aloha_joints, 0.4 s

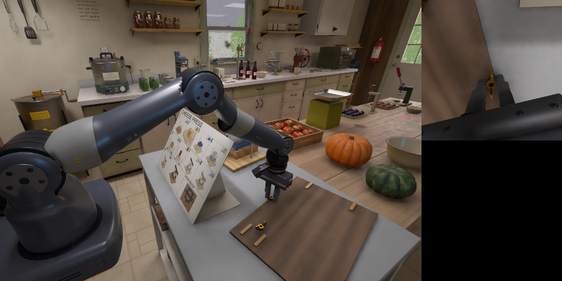R joints 5 77 44 0 59 -20, 681 -57 22, 0 0 -100, -26 97 0, 21. Torso joints 577. Base. Camera 204 -461 541, 43 79 -43, 87 -48 -1
[0.090, 1.344, 0.761, -0.005, 1.036, -0.349, 0.19, 0.577, 0.000, 0.000, 0.000]

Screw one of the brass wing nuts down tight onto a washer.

[0.092, 1.340, 0.762, -0.003, 1.041, -0.351, 0.10, 0.577, 0.000, 0.000, 0.000]
